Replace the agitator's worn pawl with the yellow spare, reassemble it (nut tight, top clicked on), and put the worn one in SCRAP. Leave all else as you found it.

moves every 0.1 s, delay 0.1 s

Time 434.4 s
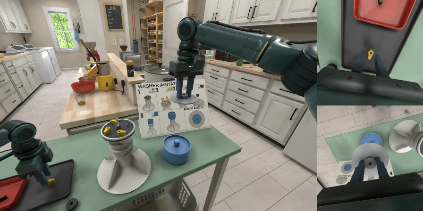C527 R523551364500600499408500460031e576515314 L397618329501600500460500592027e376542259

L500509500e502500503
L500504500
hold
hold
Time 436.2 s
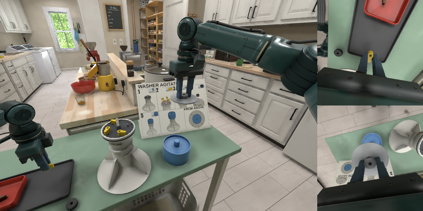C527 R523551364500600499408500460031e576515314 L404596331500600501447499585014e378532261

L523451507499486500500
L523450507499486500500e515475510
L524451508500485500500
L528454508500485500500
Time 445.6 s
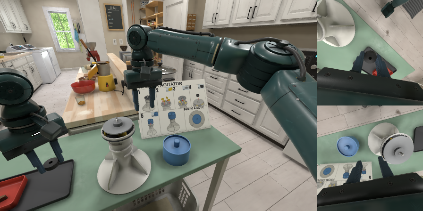C527 R493556354500600500408500460044e557515317 L430569311500600501447501415031e382510253

R548508515e538507498 L519454519500471501500
R545517514e535510498 L527465528500471501500
R540526513 L533476534500472500500
R532535511 L537488537501474500500
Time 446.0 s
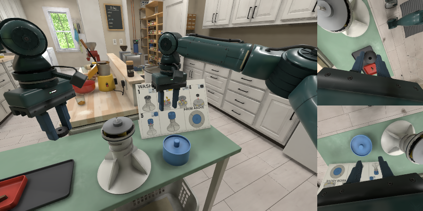C527 R512563360500600500408500460044e573519317 L442553322500600499488499401031e396500262

R524543508 L538495539501476500500
R515548504 L538499540501478500500
R507549502e509518502 L537501538501480500500e548503529
R502545500 L531505531501483500500
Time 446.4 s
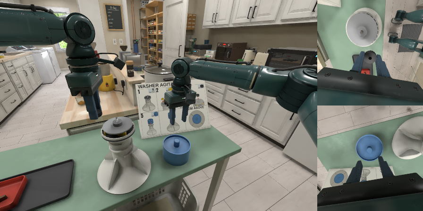C527 R520583362500600500408500460044e580528317 L459552338500600499522499403031e417500276

R501539499 L523510523502486500500
R500528500 L512514514501492500500
R500517500 L504514506
R499508500 L500509501
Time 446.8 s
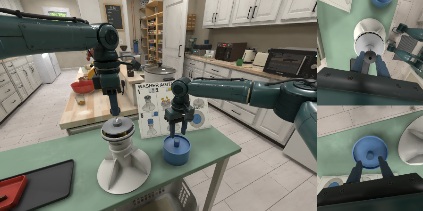C527 R520596362500600500408500460044e580534318 L465557345500600500535500406031e425504282

hold
R500500500
hold
R500501500 L500500500500499500500
R500508500 L500501500501491501500
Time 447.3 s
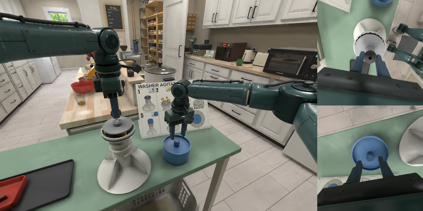C527 R520597363500600500408500460044e580534318 L465558345500600500536500407031e424504282

R500516500 L500503500501482501500
R500519500 L500504500500480500500
R499519500e498505501 L499504500500482500500e503497499
R499516500 L499506500500489500500e503497499
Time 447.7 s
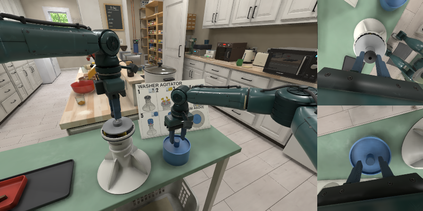C527 R520605362500600500408500460044e580537319 L465559345500600500559501420031e425503281

R500511500 L500508500
R501506500 L501509500
L500508500
R500500500
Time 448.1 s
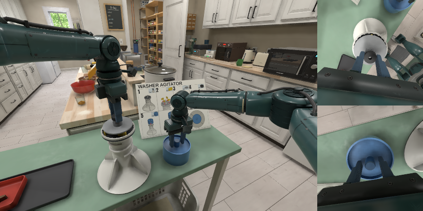C527 R520608363500600500408500460044e580538319 L465562345500600500562500422031e425503282

L500501500
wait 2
R500500500500500500460
R500500500500500500460
R500500500500500500460
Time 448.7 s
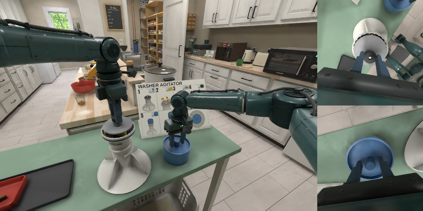C527 R520608363500600500408500460038e580538319 L465563345500600500562500422031e425504282

R500500500500500500466
hold
hold
R500493500 L500500500500512500500
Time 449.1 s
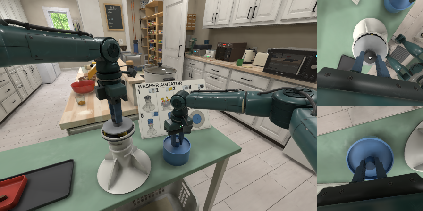C527 R520608363500600500408500460025e580538319 L465563345500600500562500422031e425504282

R500481500 L500501500500534500500
R500465501 L500501500500549500500e495508504
R500452501 L500501500499553500500
R500446500 L500501501499554500500
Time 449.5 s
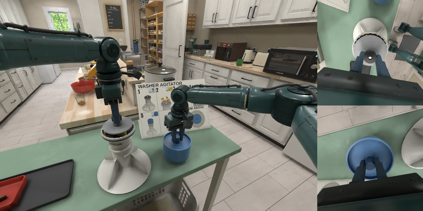C527 R520597363500600500408500460025e580533318 L465562345500600501513501401031e423507283

R500444500e498475495 L500501501499555500500e496508504
R500445500e496474495 L500501501499554500500
R500445501e494476495 L500501501499554500500
R500446501e491478496 L501501501498554500500
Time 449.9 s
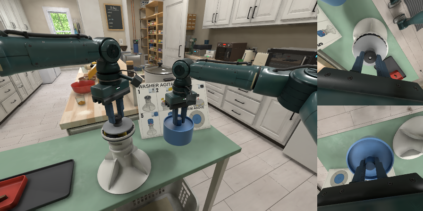C527 R520573363500600500408500460025e579523316 L465563345500600501436501423031e421510284

R500445501e490478495 L501501501498554500500
R500448501e489478494 L501501501499554500500
R500451501 L501501501499554500500
R500461500 L501501501499554500500
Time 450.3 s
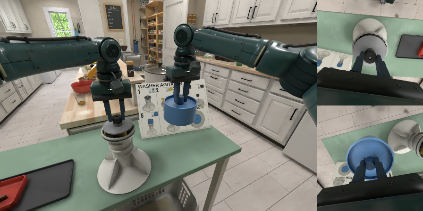C527 R520549363500600500408500460025e573513314 L465563345500600500400500494031e419514286

R501474501 L501501501499554500500e500506502
R501486501 L502501501500554500500
L502501501500554500500
L502501501499554500500e500506502
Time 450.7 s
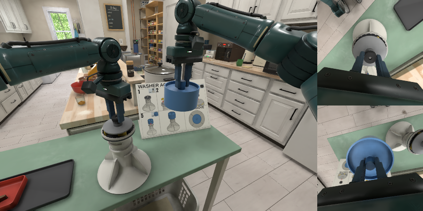C527 R520539362500600500408500460025e571510313 L465563345499600501427499569031e419517287

L502501500499554499500
L502501500499555499500e499505502
L502501500499554499500
L502501500499554499500
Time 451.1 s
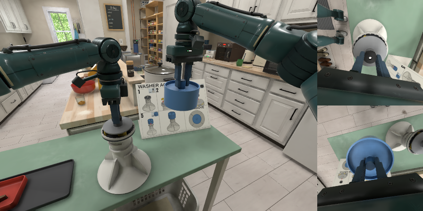C527 R520539362500600500408500460025e571510313 L465563345499600501500499600031e418519288

L502502500498554500500e501505502
L502502500498555500500
L502502500498555500500
L502501500498555500500e502505502
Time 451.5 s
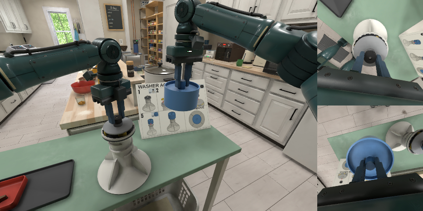C527 R520539362500600500408500460025e571510313 L465563345499600501573500568031e418522288

L502501499498554500500
L502501499499554500500
L501501500499554500500e500503501
L501501500499542500500
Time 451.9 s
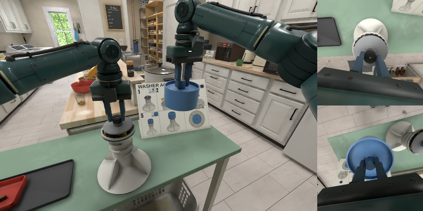C527 R520539362500600500408500460025e571510313 L465563345500600501600500494031e417523289

L502501500499521500500
hold
hold
L500500500500500500500
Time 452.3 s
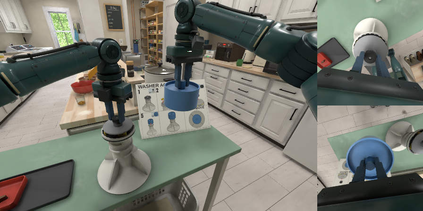C527 R520539362500600500408500460025e571510313 L465563345499600501594501466031e418524289

hold
hold
hold
L501500500500500500510
L501500500500500500508
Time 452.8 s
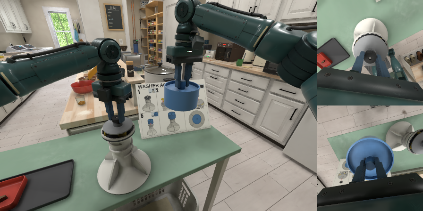C527 R520539362500600500408500460025e571510313 L465563345499600501594501465032e417524289

hold
hold
L499500500500498500500
L500500500500482500500
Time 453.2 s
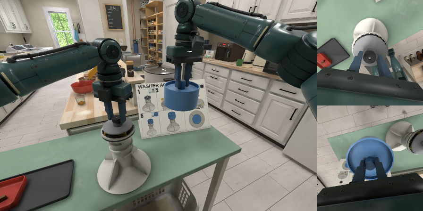C527 R520539362500600500408500460025e571510313 L465563345500600501594501466039e417524289

L501501500500461500500
L501501500500450500500e501496499
L500500500501448500500
L500499500501447500500
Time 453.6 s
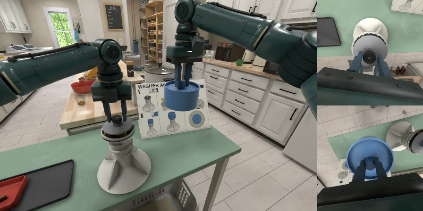C527 R520539362500600500408500460025e571510313 L465563345500600501595500532039e418523289

L499500500500447501500e501495498
L500500500500448501500
L501500500501448500500
L500500500501448500500e500495498
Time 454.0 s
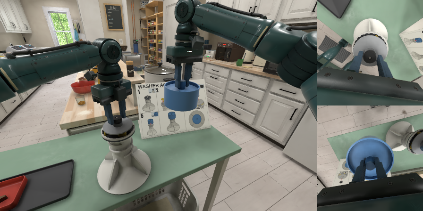C527 R520539362500600500408500460025e571510313 L466563345500600500543500590039e418521288

L499500500500448500500
L500499500500448500500
L500500500501448501500e501493498
L500500500501448501500
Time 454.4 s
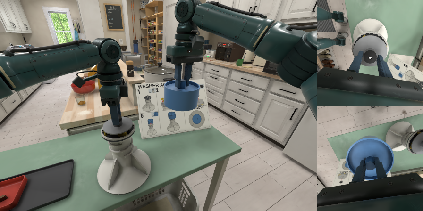C527 R520539362500600500408500460025e571510313 L465563345500600500466500594039e418519287

L500500500501448500500
L500500500500448500500e502494498
L499499500500448500500
L500499500501448500500
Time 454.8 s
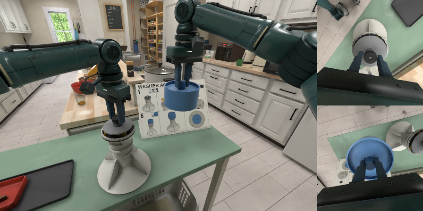C527 R520540362500600500408500460025e571510313 L465563345500600500409500542039e419516287

L500500500501448500500e502493498
L500500500501447500500
L500499500501448500500
L500500499500448500500e503492497
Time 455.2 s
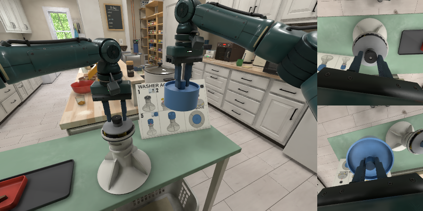C527 R520539362500600500408500460025e571510313 L465563345500600501406500465039e419514286

L500500500500448500500
L500499500500448500500
L500499500501449500500e503492497
L500500500501465501500
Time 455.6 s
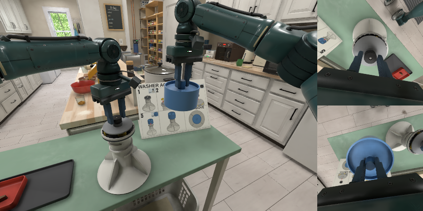C527 R520539362500600500408500460025e571510313 L465563345500600500458500409039e421510284

L500500500500486500500
hold
hold
L500500499500501500461
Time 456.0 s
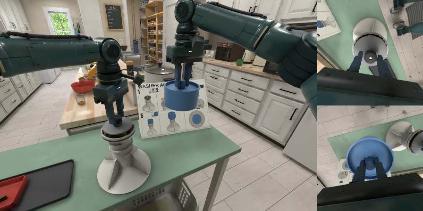C527 R520539362500600500408500460025e571510313 L465563345500600500470500405039e421510284

hold
hold
hold
L500500501500501500500
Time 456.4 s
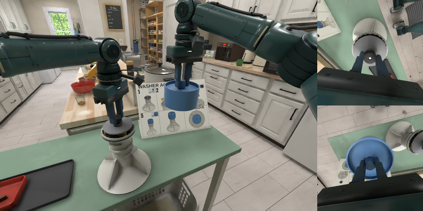C527 R520539362500600500408500460025e571510313 L465563345500600500469500405031e421510284

L500500501500517500500
L500500501500538500500e498504502
L500500501500550500500
L500500501499553500500
